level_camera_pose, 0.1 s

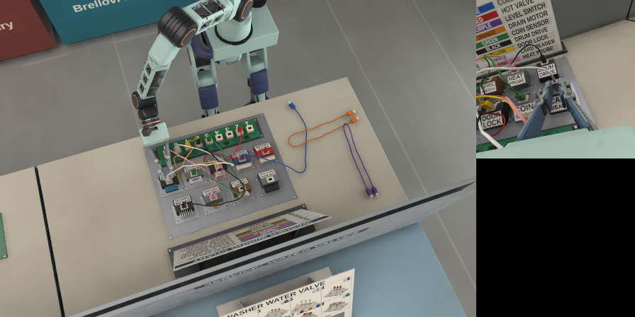R -209 1475 520, 29 45 -85, -95 2 -31, 15. Base. Camera 1550, 3 93 37, 100 -3 0
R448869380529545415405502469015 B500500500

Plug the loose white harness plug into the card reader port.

R448869380529545415405502469000
